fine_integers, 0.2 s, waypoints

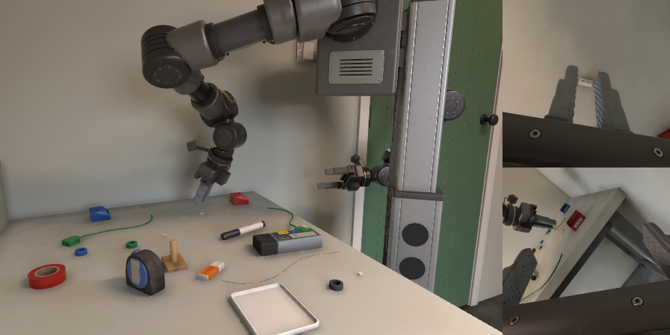R 137 -206 53, 93 37 -4, 27 -75 -60, 110. L 457 125 49, 47 -4 -88, -8 -100 1, 19. Base. Camera 27 1042 342, 28 -94 -20, -96 -29 0
13739,-20644,5287,-18582,2485,-15809,11000,45731,12500,4935,30210,-1187,7588,1894,0,0,0

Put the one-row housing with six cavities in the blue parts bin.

13729,-20659,5279,-18579,2484,-15812,11000,45701,12498,4911,30209,-1231,7600,1894,0,0,0
